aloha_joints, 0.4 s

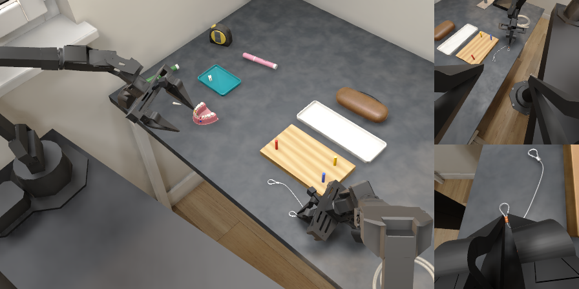R joints 35 38 103 66 41 59, 379 -100 11, -12 64 -76, 98 20 2, 5. L joints 34 -17 129 52 38 98, 310 185 257, 22 -73 -65, -97 -19 -12, 66. Camera -187 -449 1100, 44 47 -77, 63 -77 -11
[0.588, -0.296, 2.258, 0.906, 0.661, 1.706, 1.00, 0.609, 0.663, 1.806, 1.159, 0.708, 1.031, 0.08]

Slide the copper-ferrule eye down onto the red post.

[0.588, -0.296, 2.258, 0.906, 0.661, 1.706, 1.00, 0.614, 0.659, 1.806, 1.159, 0.692, 1.052, 0.01]
